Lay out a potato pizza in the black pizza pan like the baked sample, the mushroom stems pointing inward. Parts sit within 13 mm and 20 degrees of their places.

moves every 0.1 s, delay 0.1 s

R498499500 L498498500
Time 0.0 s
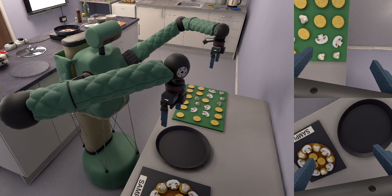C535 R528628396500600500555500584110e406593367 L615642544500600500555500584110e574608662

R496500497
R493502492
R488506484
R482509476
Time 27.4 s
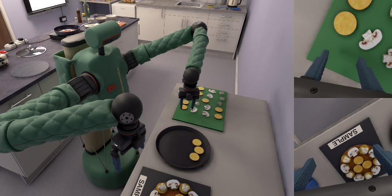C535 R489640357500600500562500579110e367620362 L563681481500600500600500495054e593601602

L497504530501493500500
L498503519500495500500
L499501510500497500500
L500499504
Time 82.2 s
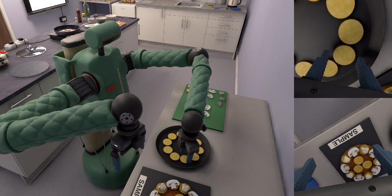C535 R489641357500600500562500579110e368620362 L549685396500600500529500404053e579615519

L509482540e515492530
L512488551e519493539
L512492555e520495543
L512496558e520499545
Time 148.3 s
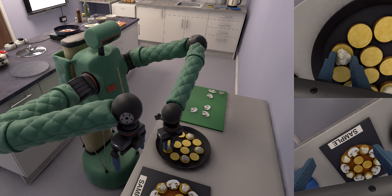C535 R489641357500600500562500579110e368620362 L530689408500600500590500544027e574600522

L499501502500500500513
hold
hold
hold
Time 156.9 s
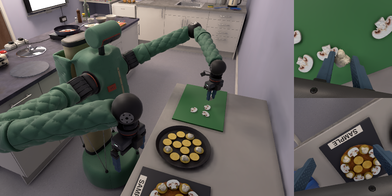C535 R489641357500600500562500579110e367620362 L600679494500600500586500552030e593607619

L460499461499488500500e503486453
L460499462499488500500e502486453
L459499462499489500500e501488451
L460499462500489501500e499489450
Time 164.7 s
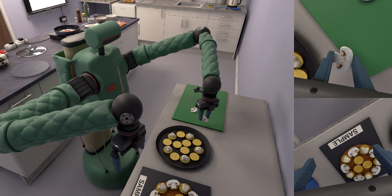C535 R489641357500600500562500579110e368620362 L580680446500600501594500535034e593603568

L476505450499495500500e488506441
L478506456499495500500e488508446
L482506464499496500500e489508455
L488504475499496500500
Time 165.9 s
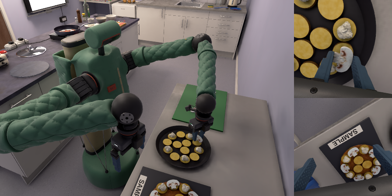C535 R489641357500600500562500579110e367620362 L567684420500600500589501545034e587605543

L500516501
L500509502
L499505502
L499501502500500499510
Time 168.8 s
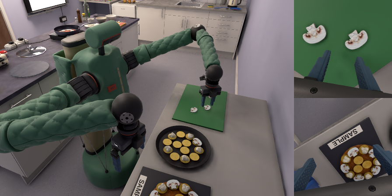C535 R489641357500600500562500579110e367620362 L597680487500600499599500515047e595610616

L522501551501506500500e495515543
L522503551501506500500e493515542
L521504550501506500500e492517540
L518504543500506500500e492516534
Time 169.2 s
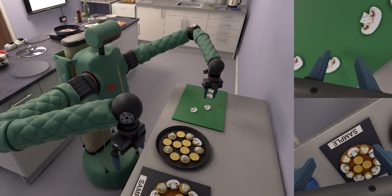C535 R489641357500600500562500579110e367620362 L606681508500600500600500506047e591616636

L516504537500505500500e493514527
L511504526500505500500e496511517
L506502516500504500500e498505508
L502501508e500502502
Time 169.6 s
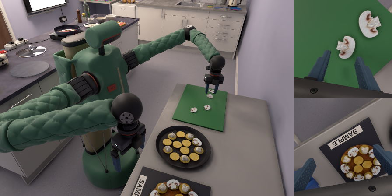C535 R489640357500600500562500579110e367620362 L612683521500600499600500499047e588621646

hold
hold
L500499501
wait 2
L500499501
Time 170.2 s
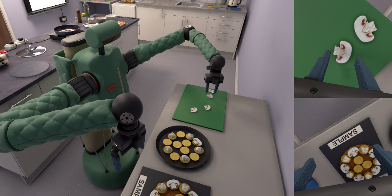C535 R489641357500600500562500579110e367620362 L612683522500600500600500498047e588621647

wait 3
L499507501
L498516501
L498519501
L499515501
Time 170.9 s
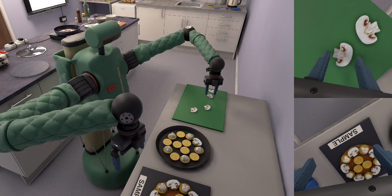C535 R489641357500600500562500579110e367620362 L612688522500600500600500498047e588623646

L500508501
L500503501
hold
L499499501500500500486
hold
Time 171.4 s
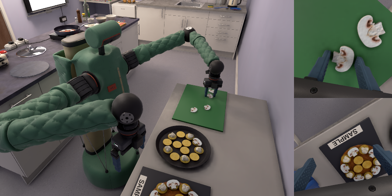C535 R489640357500600500562500579110e367620362 L612691522500600500600500498047e589624646

hold
hold
hold
hold
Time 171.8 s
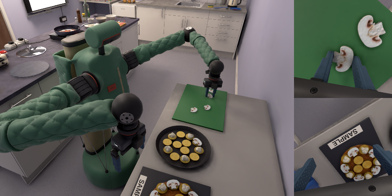C535 R489641357500600500562500579110e367620362 L612691522500600500600500498035e589624646

L500493501
L499487501500499500500
L496480497500494500500e501489491
L492479491500489500500
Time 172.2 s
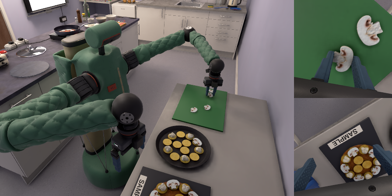C535 R489640357500600500562500579110e367620362 L611687522500600500600500501035e588622646

L486479482500484500500
L481484475500482500500
L476489468500481500500e509484466
L473493464500481500500e509482461
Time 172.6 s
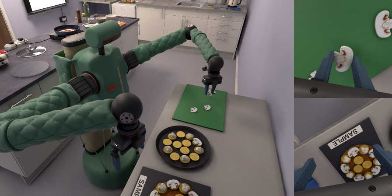C535 R489641357500600500562500579110e367620362 L604680511500600500597500525035e590616637

L472496462500480500500e509483458
L471498462499480500500e508485456
L472499462499480500500e507486456
L472499463499481500500e506487455
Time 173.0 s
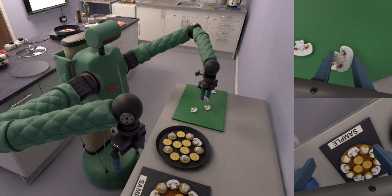C535 R489641357500600500562500579110e367620362 L593680495500600500586500552035e593608621

L472499463500481500500e505488453
L472498463500480500500e503488452
L472498462499480500500e501488452
L472498463499481500500e499488452
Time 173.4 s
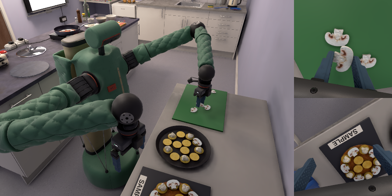C535 R489641357500600500562500579110e367620362 L582679479500600500568499573035e594602603

L471499463499481501500e498489452
L472499463499480500500e496489451
L472499463499480500500e494490450
L471499463500481500500e493491449
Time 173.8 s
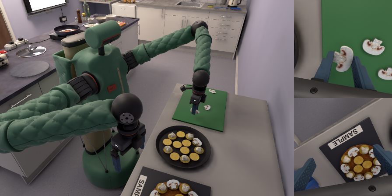C535 R489641357500600500562500579110e367620362 L570680463500600500545500589035e591596585

L471500462500481500500e491492449
L473501463499481500500e490494450
L472503463499480500500e488495450
L473504464499480500500e487496451
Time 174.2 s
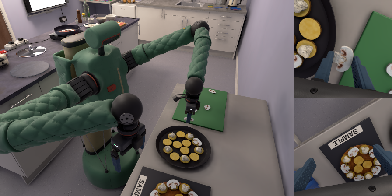C535 R489641357500600500562500579110e368620362 L559681447500600500518500598035e587591566

L475506468499480500500e487498454
L480505474499482500500e488499462
L485504482499484500500e490500470
L491503489500488500500e493501479
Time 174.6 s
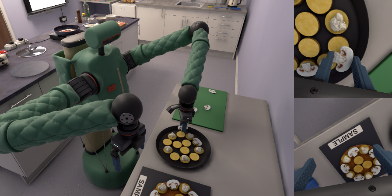C535 R489641357500600500562500579110e368620362 L550684435500600500492500600035e582588552

L495501496500493500500
hold
L500498501499499500500
hold
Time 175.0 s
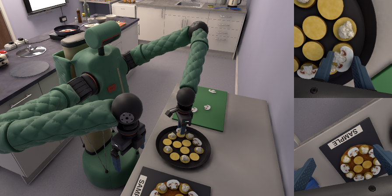C535 R489640357500600500562500579110e368620362 L549684433500600500485500599035e580588549

hold
L500507502
L500514502
L500514502
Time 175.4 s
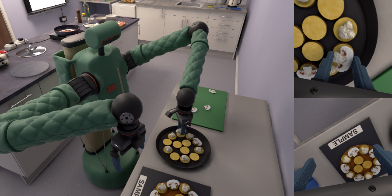C535 R489641357500600500562500579110e368620362 L549687433500600500485500599035e581589549

L500509502
L500505502
L500501502500500500510
L500499501
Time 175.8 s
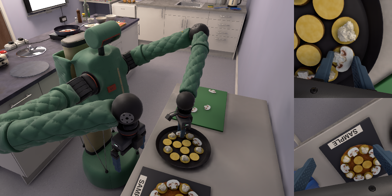C535 R489641357500600500562500579110e368620362 L549690433500600500485500599035e582591548

hold
hold
hold
hold
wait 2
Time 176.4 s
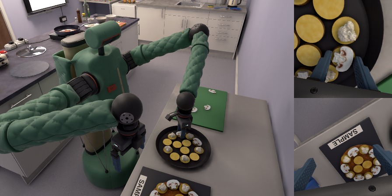C535 R489641357500600500562500579110e368620362 L549690433500600500485500599045e582591548

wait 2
L499493501
L500487502500501500500
L503481507500503500500e500497504
L508479513500506500503e503497511
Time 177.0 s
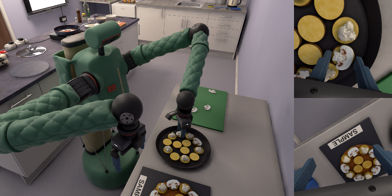C535 R489641357500600500562500579110e368620362 L549687433500600500486500599045e581589550

L515480523500509500500e508500522
L521485532500511500500e512505531
L527490539500511500500e514508539
L530493544500511500500e515510543
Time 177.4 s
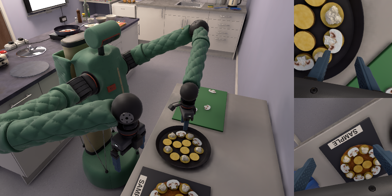C535 R489641357500600500562500579110e368620362 L556680443500600500499500600048e585589565

L531496546500511500500e514512545
L531498546500511500500e513513545
L531499546501511500500e511515544
L532499547501511500500e509515545
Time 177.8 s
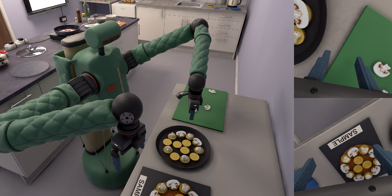C535 R489640357500600500562500579110e367620362 L569679462500600499515501599048e590593586

L531499547500511500500e507516545
L530498545500511500500e505516544
L531498546500511500500e503517544
L531499546500511500500e501517542
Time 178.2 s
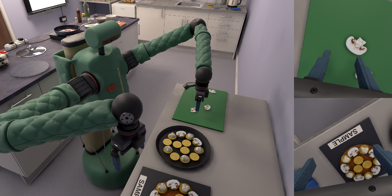C535 R489641357500600500562500579110e367620362 L582679481500600500531501595048e592599608

L531499546501511500500e500517541
L531499545501511500500e499518540
L531499546500511500500e497519541
L532499547500511499500e495518540
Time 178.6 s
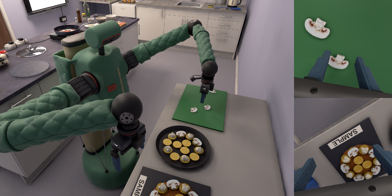C535 R489641357500600500562500579110e367620362 L595679499499600500546500589048e590606628

L531500547500512499500e494519538
L531501546500512500500e493519535
L531502546501511500500e493521533
L531504545501511500500e492519531
